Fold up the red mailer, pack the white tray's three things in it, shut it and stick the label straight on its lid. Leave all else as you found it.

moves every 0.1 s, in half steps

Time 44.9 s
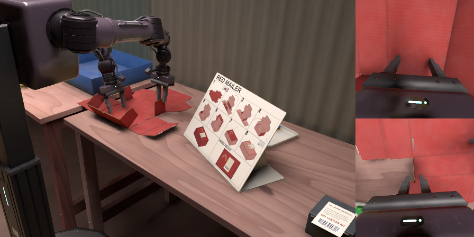C527 R484666624495600493425501566026e478569560 L430681630519597483433500425076e355572648

R501528497
R501516497
hold
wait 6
R501500497500500500474
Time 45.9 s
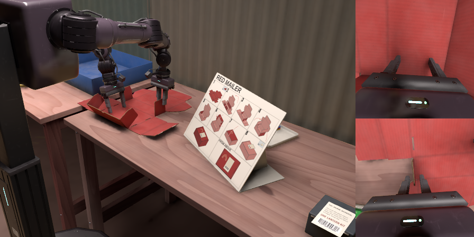C527 R484669623495600493425500566026e477571561 L430681630519597483433500425076e355572648

hold
hold
hold
hold
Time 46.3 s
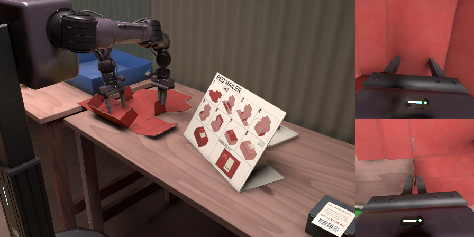C527 R484669623495600493425501566005e477571561 L430681630519597483433500425076e355572648

hold
hold
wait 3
R498498495506500493506
R496494491512500488500
